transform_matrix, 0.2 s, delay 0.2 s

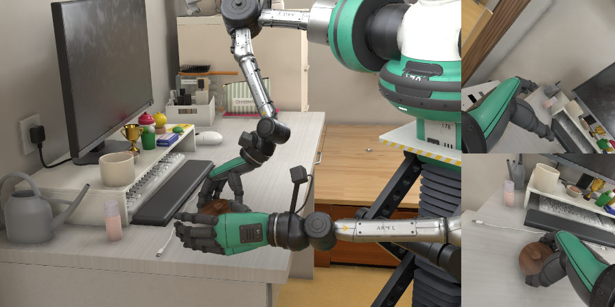R 421 -279 22, 27 16 -95, 50 -87 -1, 67, tips 14 5 125, 21 94 126, 4 80 125, -12 83 122, -28 86 109. L 547 -114 114, 4 -100 -7, -100 -4 0, 96, tips 15 12 123, 21 -106 124, 4 -106 125, -13 -107 122, -28 -104 102. Camera 1020 734 534, -51 -81 -30, -84 54 -4
right matrix: 0.826 0.497 0.265 0.421 0.470 -0.867 0.164 -0.279 0.312 -0.011 -0.950 0.022; gripper: 0.067; thumb: 0.014 0.005 0.125; index: 0.021 0.094 0.126; middle: 0.004 0.080 0.125; ring: -0.012 0.083 0.122; little: -0.028 0.086 0.109
left matrix: 0.003 -0.999 0.038 0.547 -0.073 -0.039 -0.997 -0.114 0.997 0.000 -0.073 0.114; gripper: 0.096; thumb: 0.015 0.012 0.123; index: 0.021 -0.106 0.124; middle: 0.004 -0.106 0.125; ring: -0.013 -0.107 0.122; little: -0.028 -0.104 0.102

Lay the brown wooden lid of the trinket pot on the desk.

right matrix: 0.826 0.497 0.266 0.421 0.469 -0.868 0.164 -0.279 0.312 -0.010 -0.950 0.020; gripper: 0.071; thumb: 0.014 0.002 0.125; index: 0.021 0.097 0.126; middle: 0.004 0.082 0.125; ring: -0.012 0.086 0.121; little: -0.028 0.088 0.109
left matrix: 0.003 -0.999 0.038 0.547 -0.072 -0.039 -0.997 -0.114 0.997 0.000 -0.072 0.114
